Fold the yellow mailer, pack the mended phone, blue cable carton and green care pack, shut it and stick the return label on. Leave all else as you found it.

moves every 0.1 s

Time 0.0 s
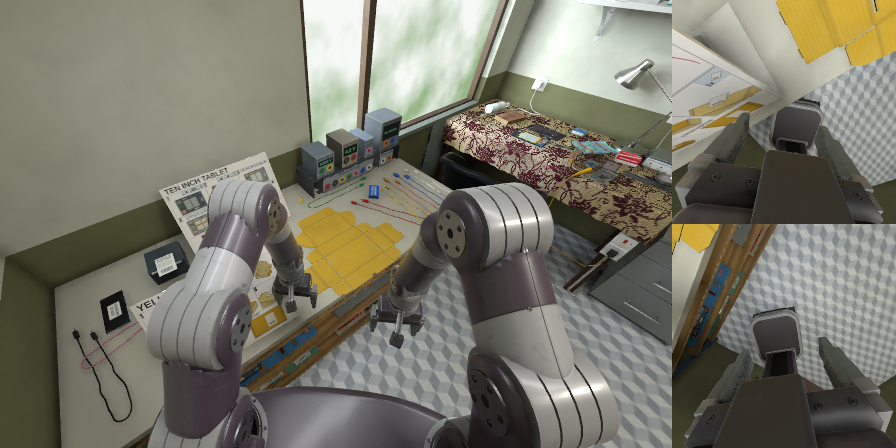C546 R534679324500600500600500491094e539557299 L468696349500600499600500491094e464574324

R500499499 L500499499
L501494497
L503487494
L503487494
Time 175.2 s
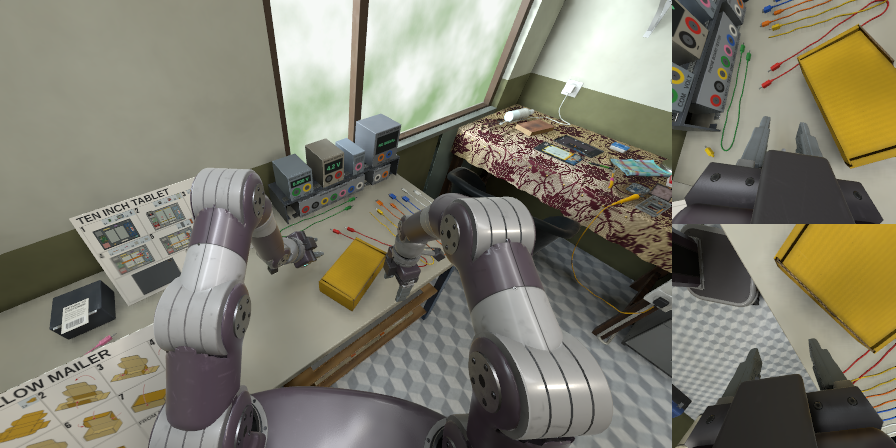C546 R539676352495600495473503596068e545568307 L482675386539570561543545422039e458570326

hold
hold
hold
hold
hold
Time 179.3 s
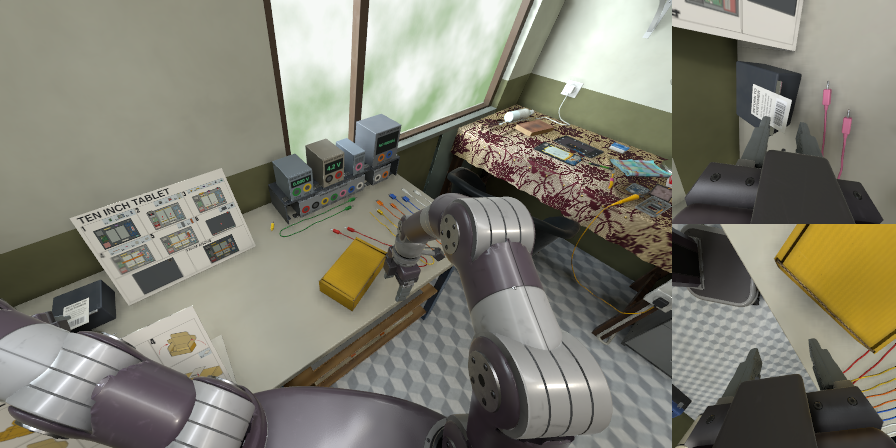C546 R540676353495600495473503596068e545568308 L325679322468580551542560432039e386578281

L500506504
L499512509
L497514512
L496510513
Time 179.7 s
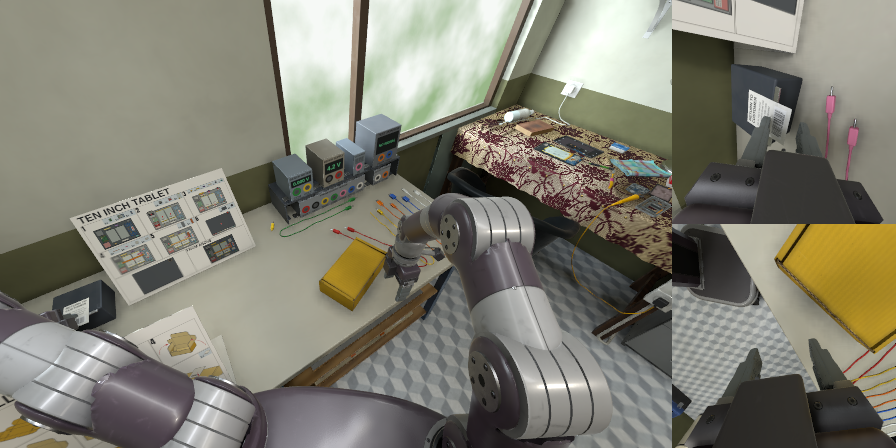C546 R540676353495600495473503596068e545568308 L324684327468580551542560432039e385583283

L494501512
L494494511
L497494506
hold
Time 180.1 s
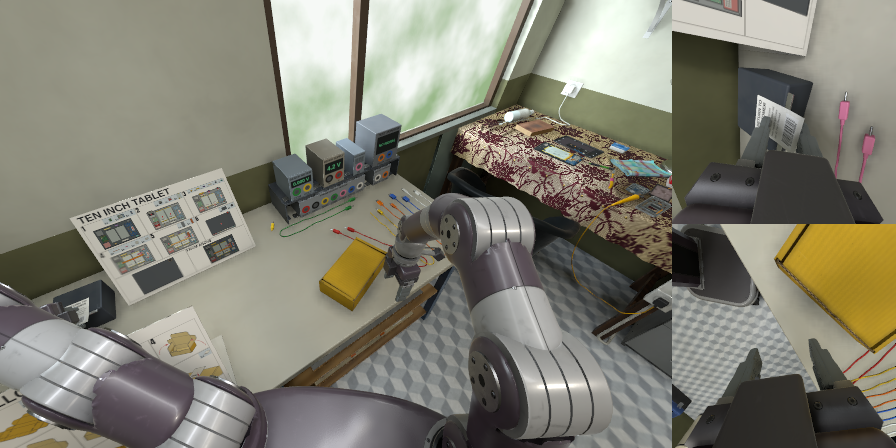C546 R540676352495600495473503596068e545568307 L322683330468580551542560432039e384585286

hold
hold
hold
hold
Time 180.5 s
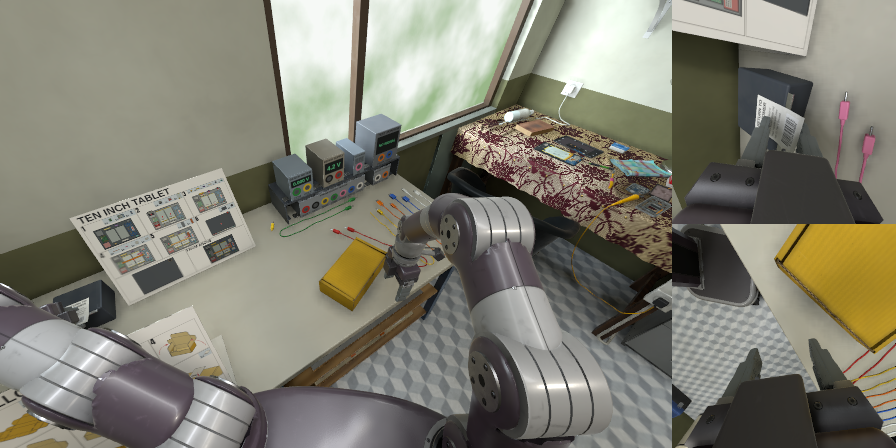C546 R540676352495600495473503596068e545568308 L322683330468580551542560432039e384585286

L501498499
hold
hold
hold
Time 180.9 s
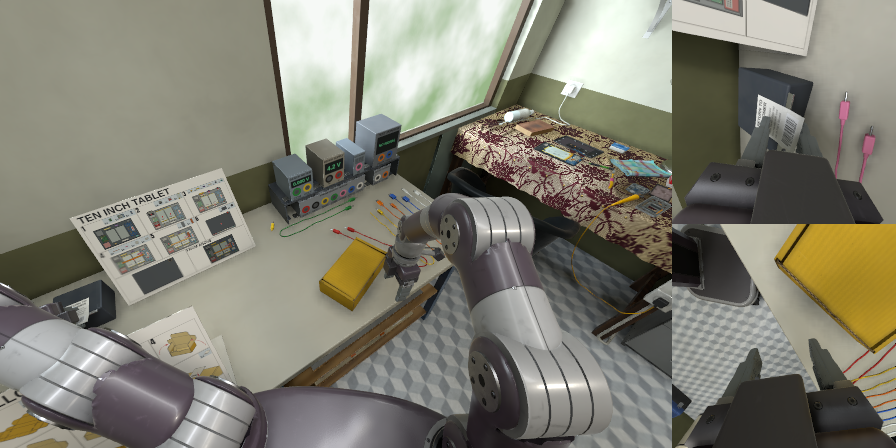C546 R540676352495600495473503596068e545568307 L322683330468580551542560432038e384585286

L503498496500500500461
L504497493
L505495493
L506498493
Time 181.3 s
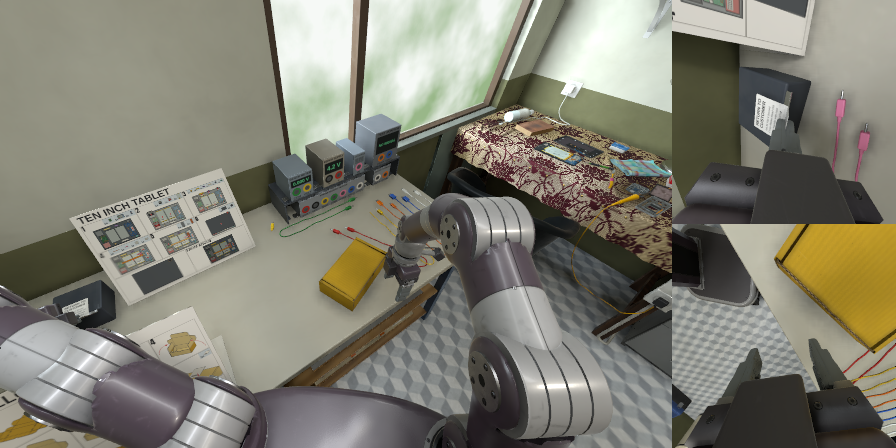C546 R540676352495600495473503596068e545568307 L323682328468580551542560432000e385583285

L504499494
L501498497
hold
hold
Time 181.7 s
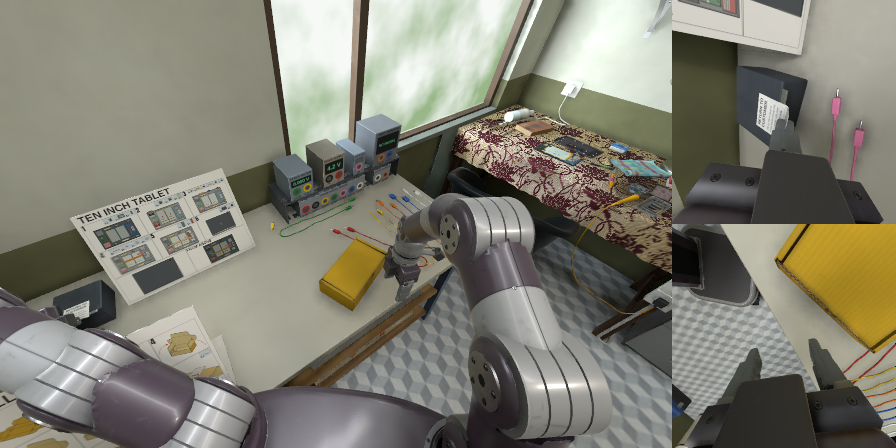C546 R540676353495600495473503596068e545568308 L323682328468580551542560432000e385582284

L504477495
L509458492
L521456499502500499500
L533467511503501498500
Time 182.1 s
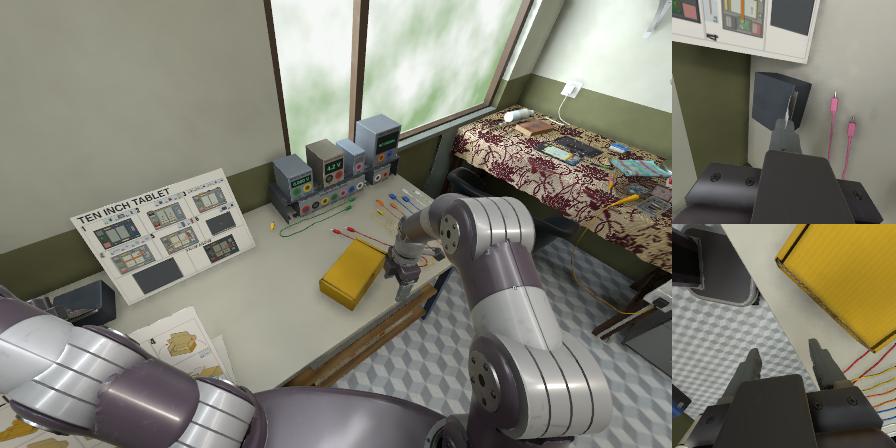C546 R540676353495600495473503596068e545568308 L329668327469579552543561433000e391572283

L540477522503501498500
L544484528504502499500
L546486530504502499500
L547486528503502499500
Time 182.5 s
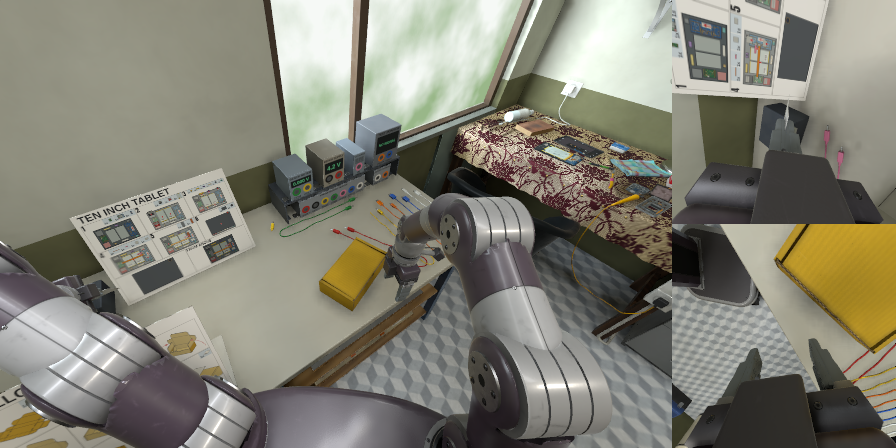C546 R539676352495600495473503596068e545568307 L347661339470577557542564435000e401562286

L548486527503502500500
Re500501500 L548487526503503500500e525483512
L549487525503503501500e526485512
L549488523502502502500e529486511
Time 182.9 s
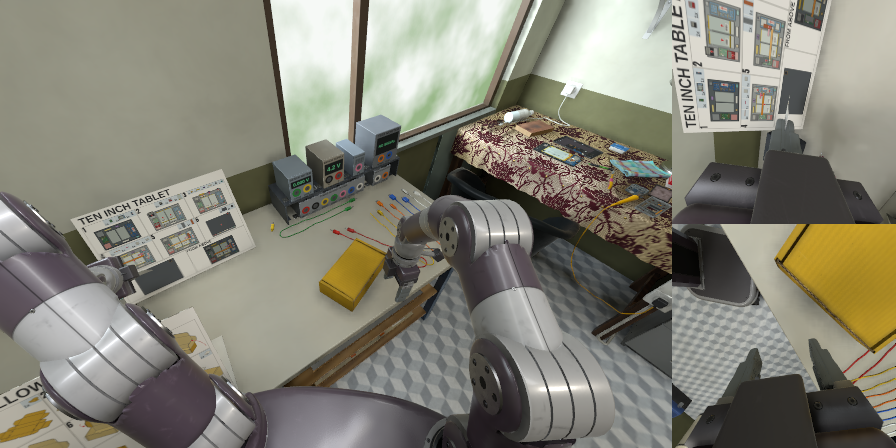C546 R539677352495600495473503596068e545569307 L366656350471574560539567437000e413555291

L550489522501502502500e531488509
L551488521501503503500e531489507
L551489519500503503500e531490506
L551490517499502503500e532491505
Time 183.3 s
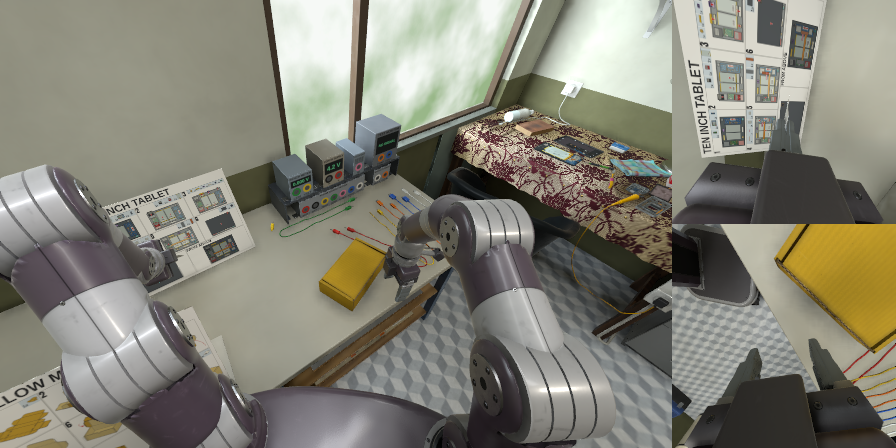C546 R539676352495600495473503596068e545569307 L387651359469573561534568436000e426550294

L553492516499502504500e532492506
L554494514498502504500
L554496511498502503500
L554498509498502502500
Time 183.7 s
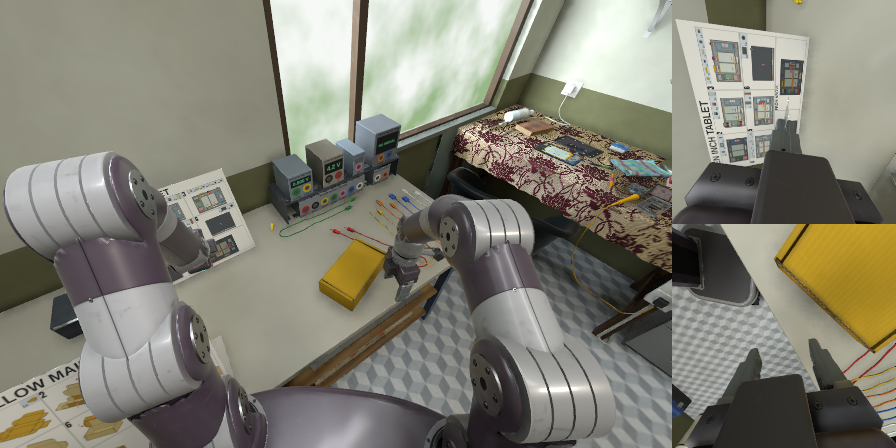C546 R539676352495600495473503596068e545569307 L409649364465573559529568433000e439547297

L555500505497501501500
L555503502497501500500
L555505499497501499500
L554508496497501499500
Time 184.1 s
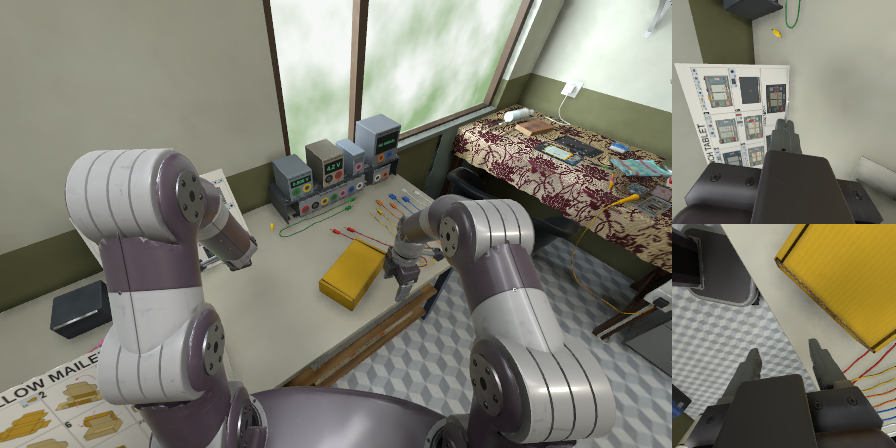C546 R539676352495600495473503596068e545569307 L431651365465575556528565429000e451546299

L554510492498501498500
L553512488499501497500
L552514484499501496500
L551515482499500495500
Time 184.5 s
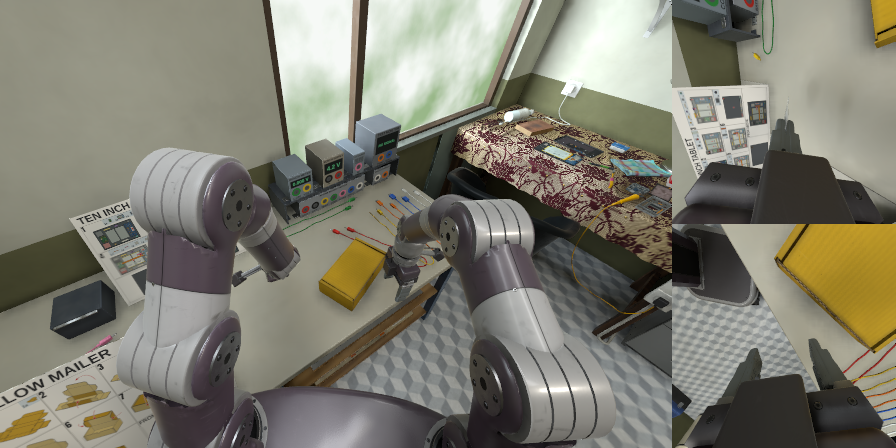C546 R539676352495600495473503596068e545569307 L451656360467577554529563428000e463548300

L549515480499500495500
L548516478500501495500
L547517475500501495500
L543516476500501495500
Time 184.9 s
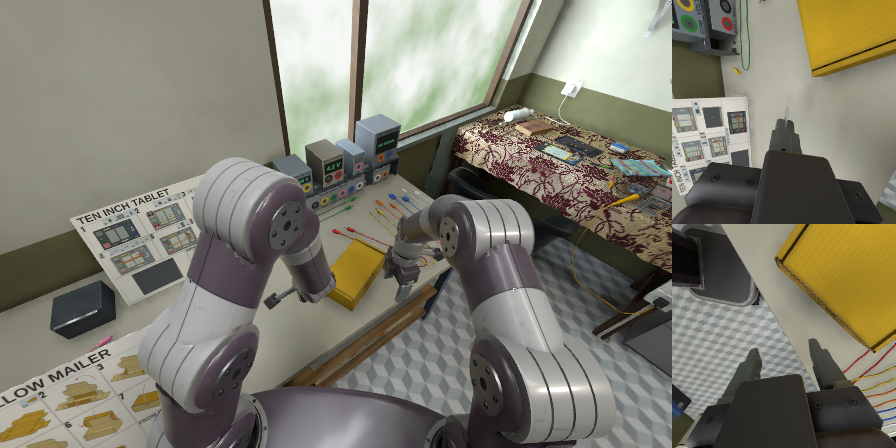C546 R539676352495600495473503596068e544569307 L473664350472579554533561428000e476551300

L527510485
L510504494
L501500499
hold
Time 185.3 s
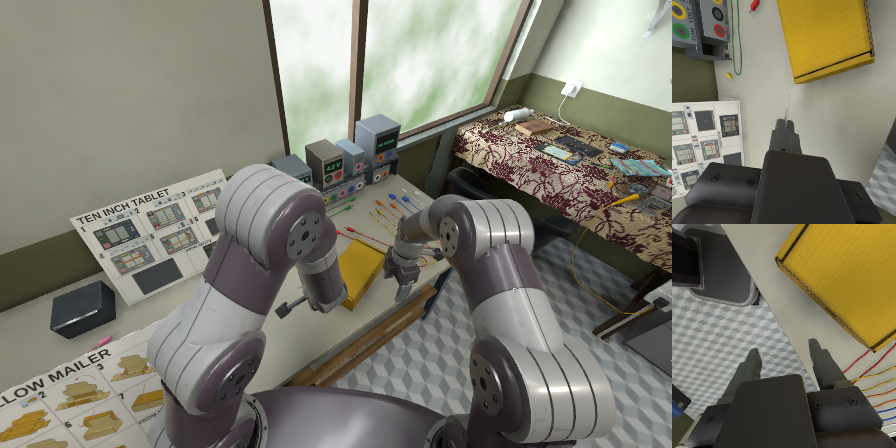C546 R539676352495600495473503596068e544569307 L478666347474580554534560428000e481553299

B500499501
B501495506
B503487517
B505477530
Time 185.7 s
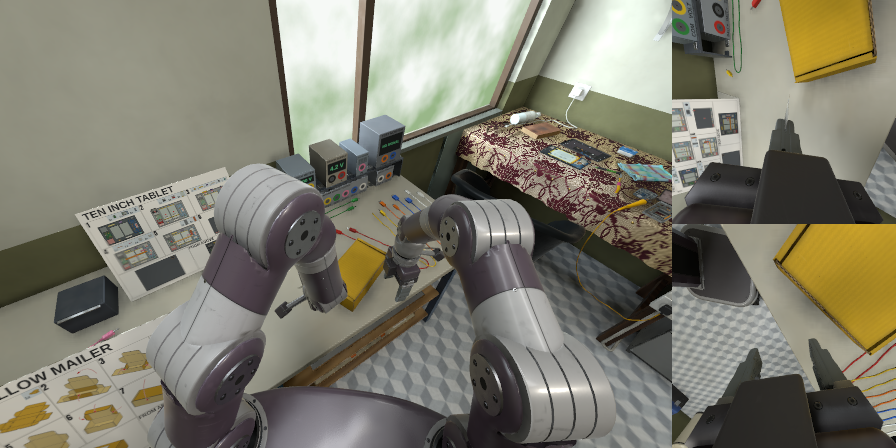C546 R540676353495600495473503596068e545569307 L478665348475580554534560428000e481553300

B507467542
B510459552
B512452562
B513447569
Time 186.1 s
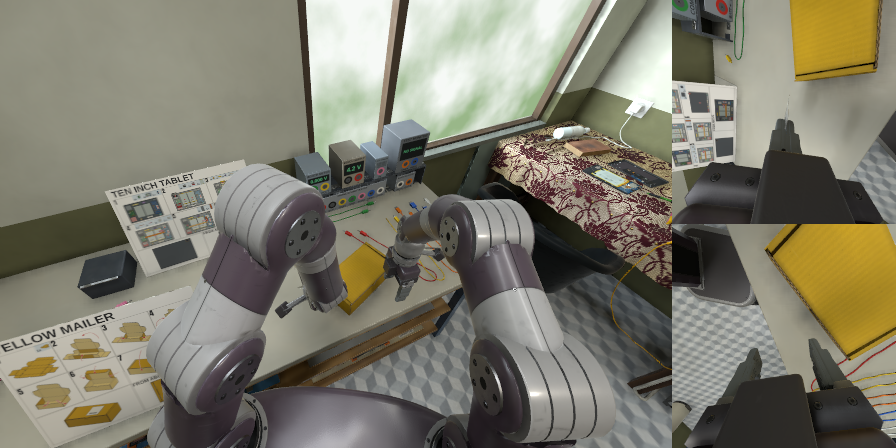C546 R539676353495600495473503596068e544569306 L478665348475580554534560428000e480553300

B515443574
B516441577
B516440578
B515442576
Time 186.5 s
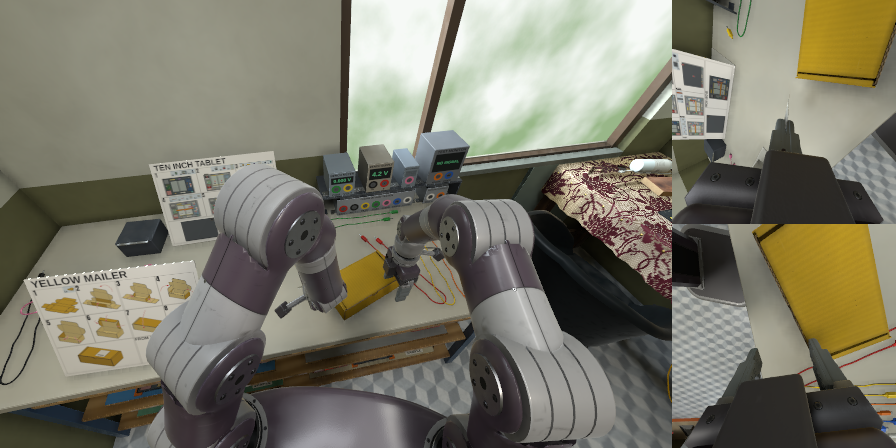C546 R539676353495600495473503596068e543569306 L478665348474580554534560428000e479553300

B515444573
B514448569
B512453561
B509460552
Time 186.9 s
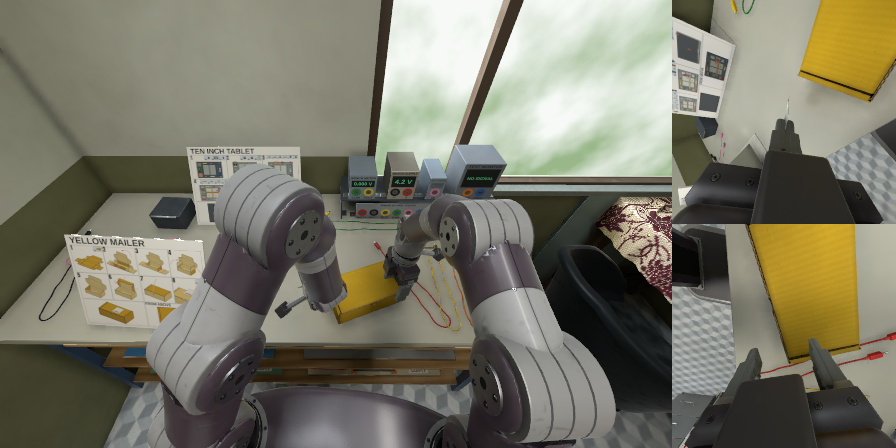C546 R539676352495600495473503596068e543569306 L477665347474580554534560428000e479553299

B507468541
B505477530
B503487517
hold
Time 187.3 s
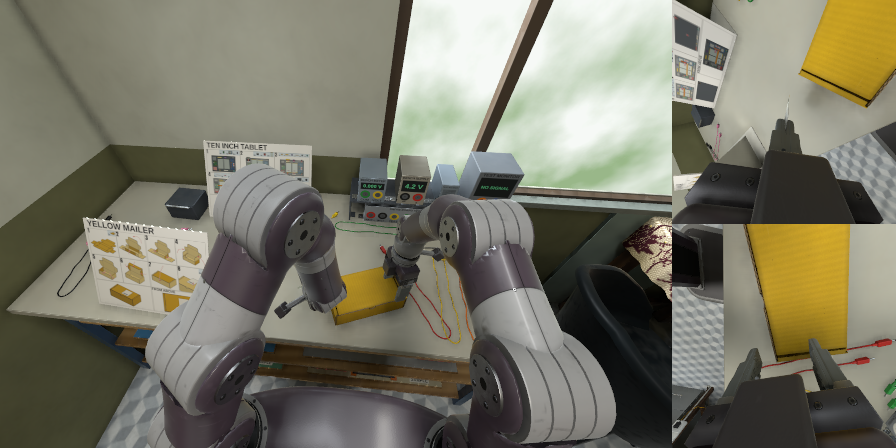C546 R538676352495600495473503596068e543569307 L477665347474580554534560428000e479552299

hold
hold
hold
hold
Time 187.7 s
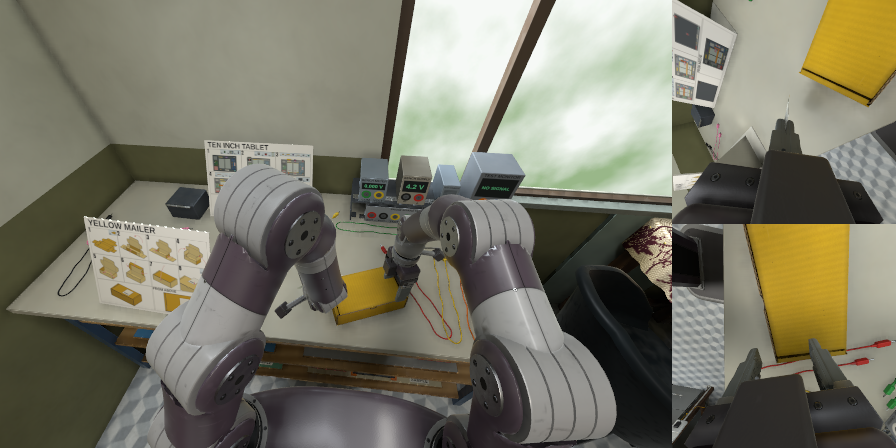C546 R539676352495600495473503596068e545569307 L478665347474580554534560428000e481553299

hold
hold
hold
R509495513501500503500 L519499502500502500500
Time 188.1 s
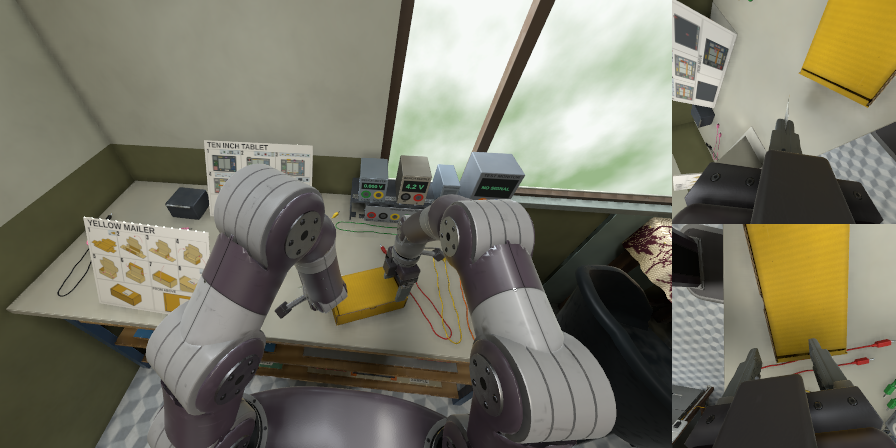C546 R539676353494600495473503596068e545569307 L478665348475580554534560428000e481553299

R520491528502501506500 L539499506500504500500
R525489535503501508500 L548500507500505500500
R525489535503501508500 L548500507500505500500
R524489534503501507500 L547500506500506500500
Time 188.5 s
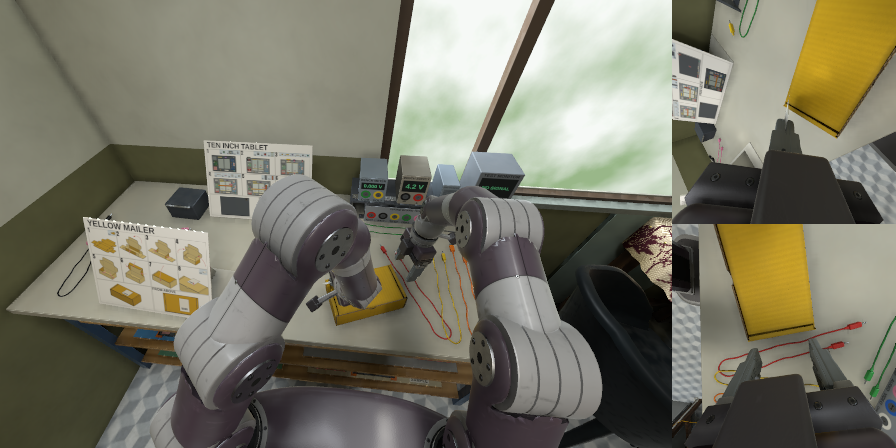C546 R549671368483599499474497597068e552573312 L498666351478580556528560425000e489555298

R521489530503501506500 L546500506500506499500
R513493519502501504500 L546499507500505499500
L545500507500505499500
R499499500501500500500 L540506507500505499500
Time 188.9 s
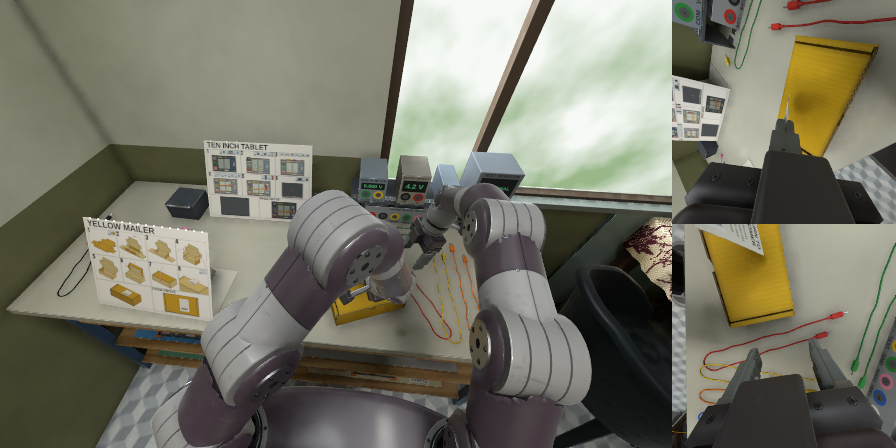C546 R554670374478598501475494597068e557577316 L518667354482580557523560423000e497560297

L531511507501504499500
L517508505
R499499499
L500500500500501500500
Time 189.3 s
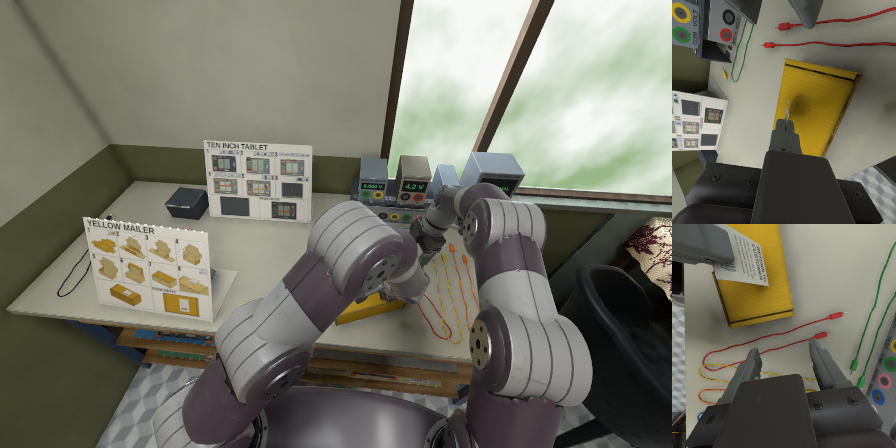C546 R554669375478598501475493597068e557576316 L524669356484580558521560423000e502565299

hold
L499499499
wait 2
L498499500
R498499499 L497499500
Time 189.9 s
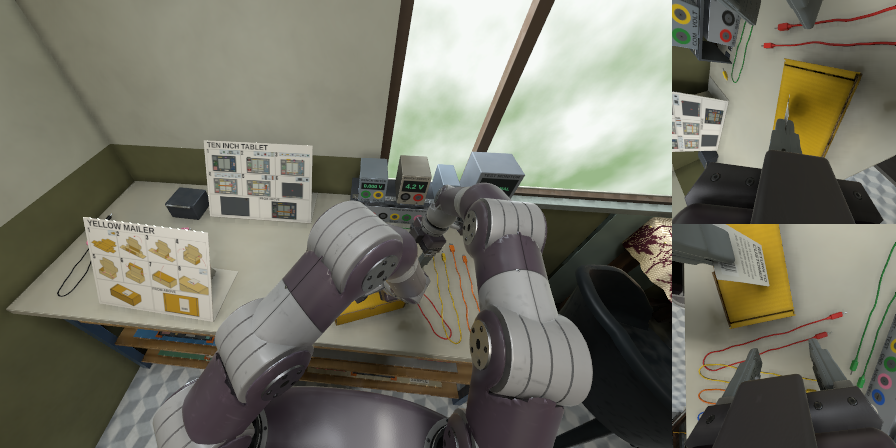C546 R554669375478598501475493597068e557576316 L524669356484580558521560423000e502565299

hold
hold
hold
L499507498502500500500
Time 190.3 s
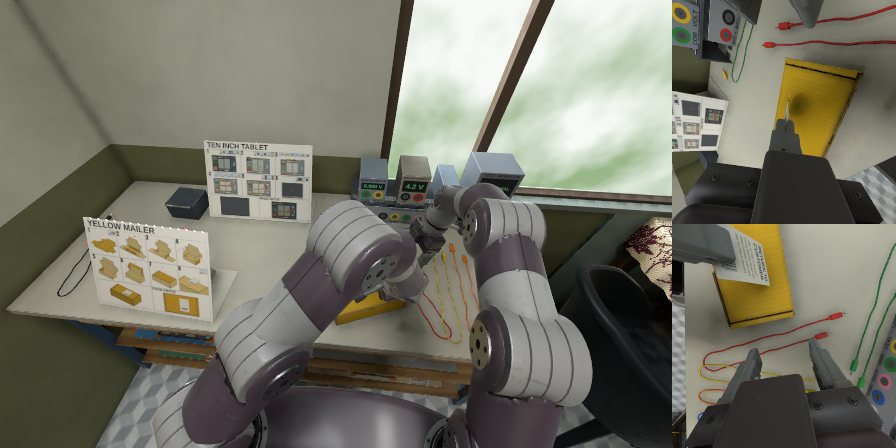C546 R554669375478598501475493597068e557576316 L524670356484580558521561423000e502565299

L499514497504500500500
L499515496508500502500
R496499500 L500511495512500503500
R480500502501499504500 L501512493513500503500
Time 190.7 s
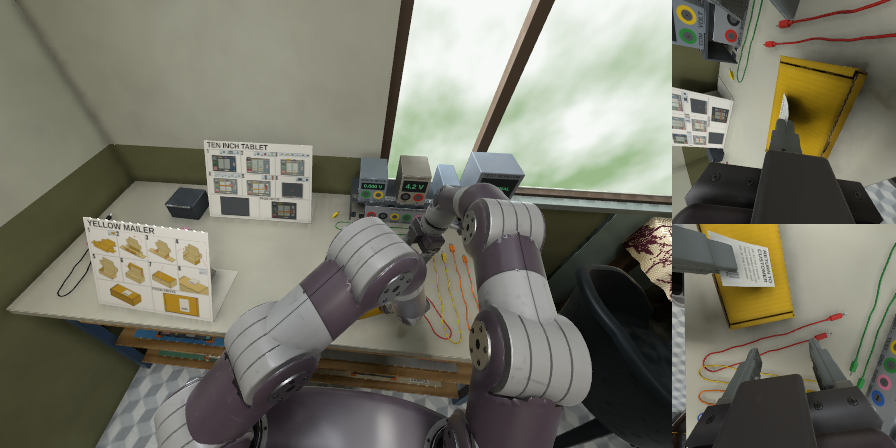C546 R553669375478597501475493597068e557576316 L524676354481571568519571432000e508571298

R463501505501499509500 L502513492510500502500
R455502506502498511500 L501516492506500501500
R454502507502498511500 L500516493503500501500
R454503506502498511500 L500510495
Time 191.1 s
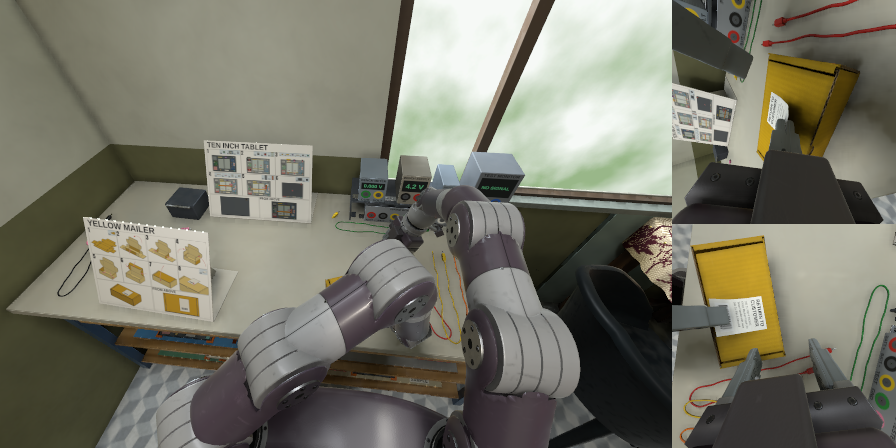C546 R534671378463593502474487596068e552579318 L525683352480564574517577438000e515580296

R455504504502499510500
R465514495502499506500
R476524487502500502500
R488521488
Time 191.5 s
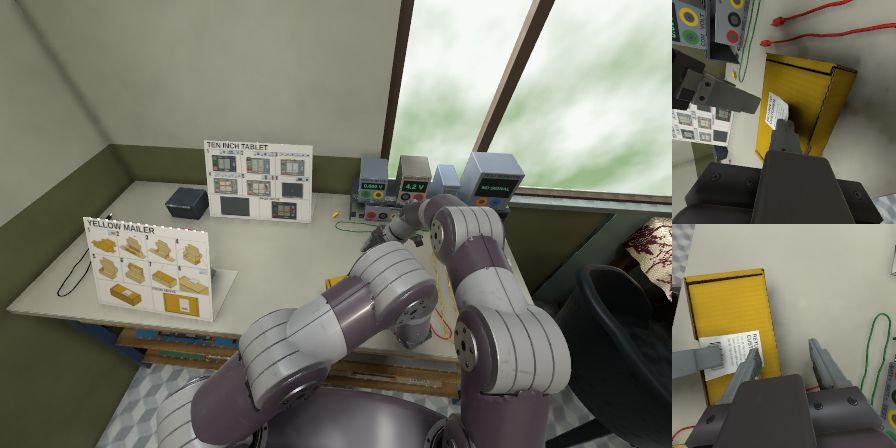C546 R521678375457590504474483595068e547582319 L525683352480564574517577438000e515580296

R496512495
R499508499
R500508499
R499505499
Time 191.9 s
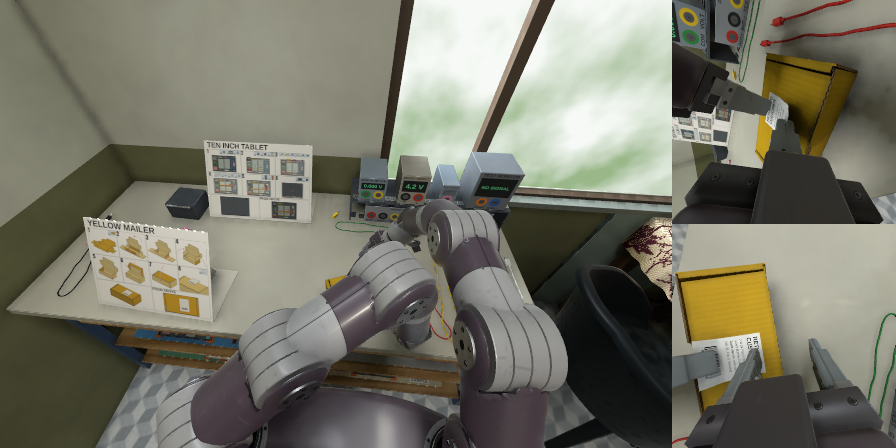C546 R521682375456590504474483595068e547585320 L525683352480564574517577438000e515580296

hold
hold
L499499499500500500516
hold
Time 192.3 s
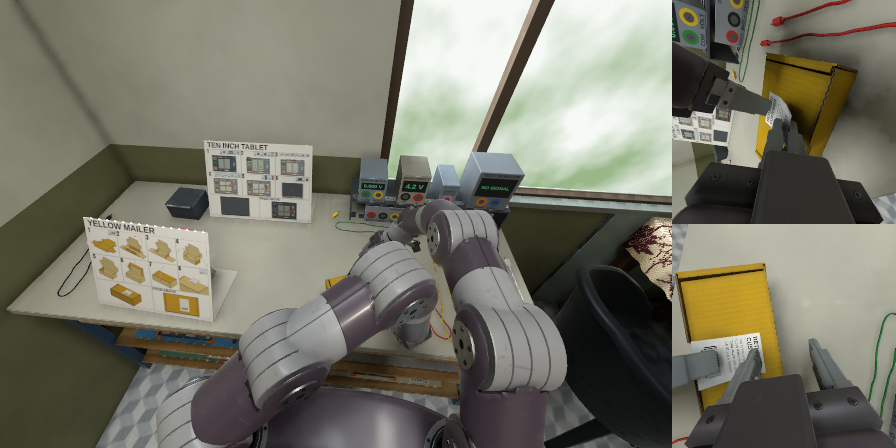C546 R521682375457590504474483595068e547585320 L525683352480564574517577438016e515580296

hold
hold
hold
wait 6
L501496491
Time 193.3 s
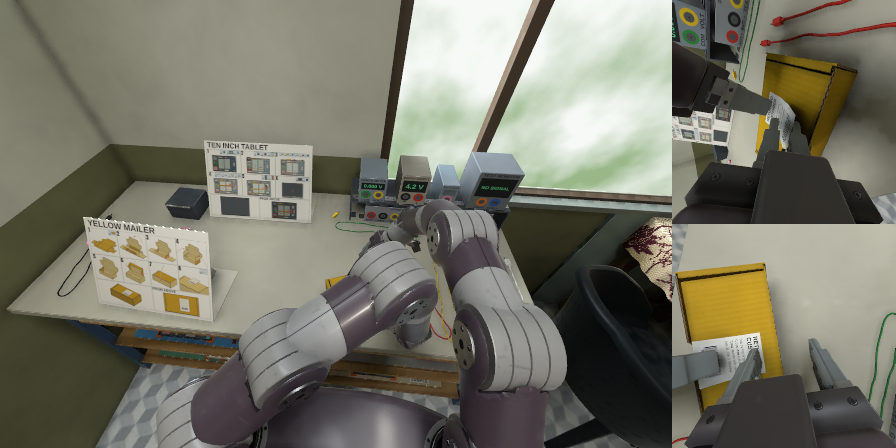C546 R521682375457590504474483595068e547585320 L525683352480564574517577438016e515580296

L504492481
L506488476
R499499499500500500500 L499499499
hold
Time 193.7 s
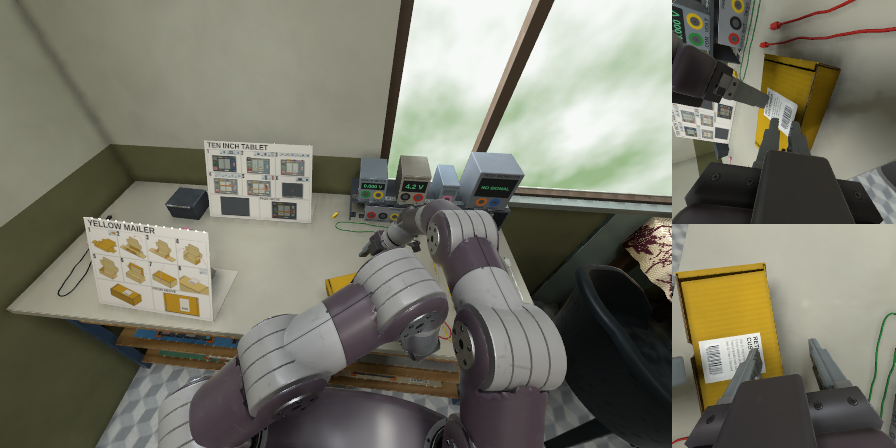C546 R521682375457590504474483595068e546585321 L526680347480564574517577438016e516578293

hold
hold
hold
hold
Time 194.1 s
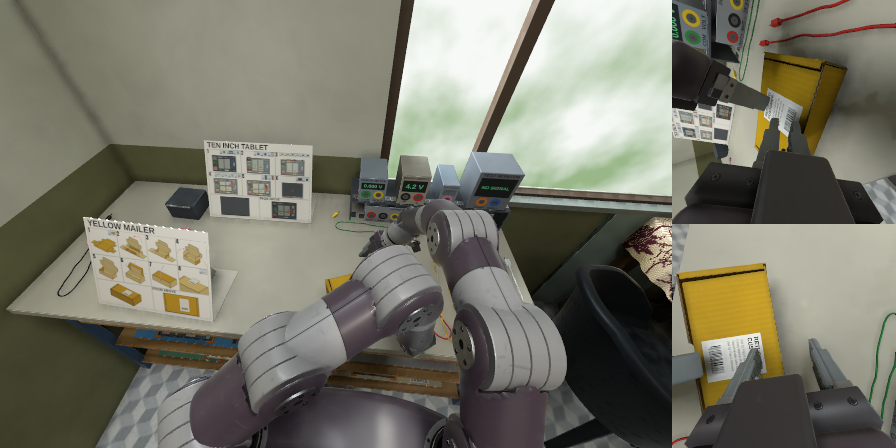C546 R521682375457590504474484595068e547585320 L526681348480564574517577438016e516579293

L496498499
L478491495
R499498500 L458485491499500500500
R499492500501500500500 L447485489496500499500
